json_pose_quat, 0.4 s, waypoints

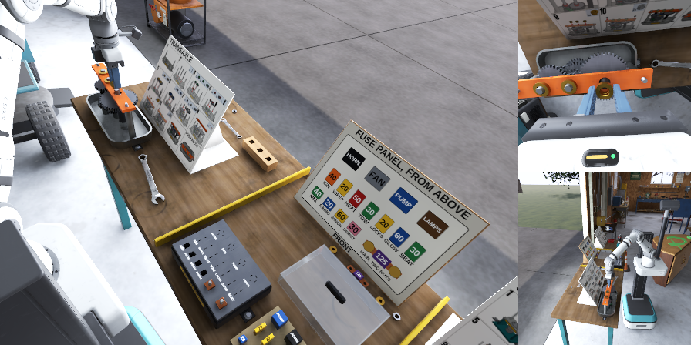R 496 -463 194, 0 1 -100, -99 17 0, 30. Base. Camera -419 -83 774, 42 -56 -71, -71 -69 13
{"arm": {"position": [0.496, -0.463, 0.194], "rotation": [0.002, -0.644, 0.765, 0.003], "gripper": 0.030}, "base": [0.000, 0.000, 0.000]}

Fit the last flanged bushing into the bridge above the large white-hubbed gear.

{"arm": {"position": [0.496, -0.464, 0.183], "gripper": 0.000}}
